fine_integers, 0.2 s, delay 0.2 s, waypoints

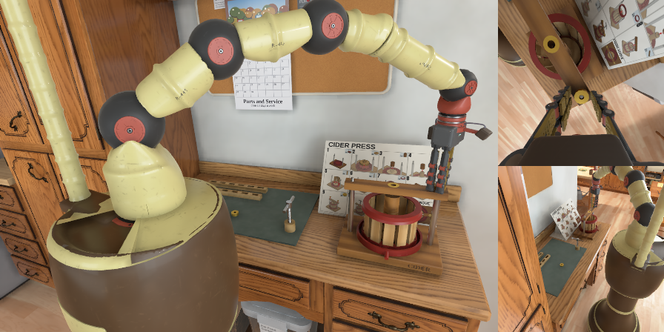R 613 -551 255, 0 1 -100, 94 -33 0, 42. Base. Camera -343 -541 699, 76 52 -39, 53 -84 -9
61288,-55060,25510,-25592,-18170,-117,4198,0,0,0

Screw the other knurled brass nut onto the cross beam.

61263,-54658,28243,-25517,-18295,-99,4995,42,91,1
